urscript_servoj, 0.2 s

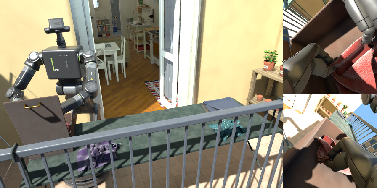R joints 42 24 -66 79 99 -64 -79, 365 7 798, -9 24 -97, -35 90 26, 5, tips 13 30 125, 19 50 125, 5 50 127, -13 48 122, -28 49 110. L joints 58 15 -71 59 68 -66 -30, 519 66 797, -12 30 -95, -34 88 32, 4, tips 16 -30 125, 23 -49 125, 6 -50 126, -13 -48 122, -27 -49 109. Torso joints 358. Base. Camera 1549 758 1623, -90 -8 -42, -7 100 -4
servoj([0.7393, 0.4220, -1.1547, 1.3730, 1.7316, -1.1133, -1.3858]) # right
rq_move(242) # right
set_thumb([0.013, 0.030, 0.125]) # right
set_index([0.019, 0.050, 0.125]) # right
set_middle([0.005, 0.050, 0.127]) # right
set_ring([-0.013, 0.048, 0.122]) # right
set_little([-0.028, 0.049, 0.110]) # right
servoj([1.0066, 0.2631, -1.2429, 1.0376, 1.1821, -1.1470, -0.5232]) # left
rq_move(244) # left
set_thumb([0.016, -0.030, 0.125]) # left
set_index([0.023, -0.049, 0.125]) # left
set_middle([0.006, -0.050, 0.126]) # left
set_ring([-0.013, -0.048, 0.122]) # left
set_little([-0.027, -0.049, 0.109]) # left
set_torso([0.358])
set_base([0.000, 0.000, 0.0000])

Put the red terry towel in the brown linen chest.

servoj([0.7372, 0.4294, -1.1487, 1.3635, 1.7392, -1.1208, -1.4019]) # right
rq_move(255) # right
set_thumb([0.018, 0.060, 0.114]) # right
set_index([0.019, 0.034, 0.118]) # right
set_middle([0.005, 0.039, 0.121]) # right
set_ring([-0.013, 0.047, 0.121]) # right
servoj([1.0101, 0.2399, -1.2433, 1.0087, 1.1797, -1.1430, -0.5288]) # left
rq_move(255) # left
set_thumb([0.019, -0.062, 0.113]) # left
set_index([0.019, -0.034, 0.119]) # left
set_middle([0.005, -0.041, 0.121]) # left
set_ring([-0.012, -0.047, 0.121]) # left
set_little([-0.028, -0.049, 0.109]) # left
set_base([0.000, 0.000, -0.0001])
